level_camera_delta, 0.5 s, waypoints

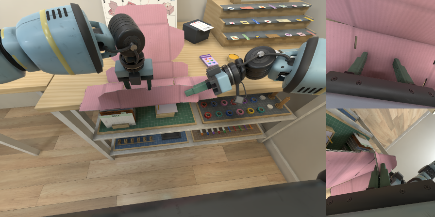R 88 316 306, -87 50 -5, -19 -42 -89, 2. L -91 343 352, -2 99 17, 99 0 11, 64. Base. Camera 1160, 0 80 60, 100 0 0

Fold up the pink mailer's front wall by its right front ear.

R502500495531478510499 L500502500500500501500 B500500500
